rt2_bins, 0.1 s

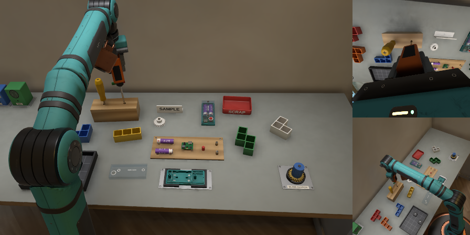R 213 633 238, 0 0 -100, 100 6 0, 42. Base. Camera 308 -332 846, 9 73 -68, 98 -17 -5

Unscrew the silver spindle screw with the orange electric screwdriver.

0 132 125 136 128 128 128 181 128 128 128
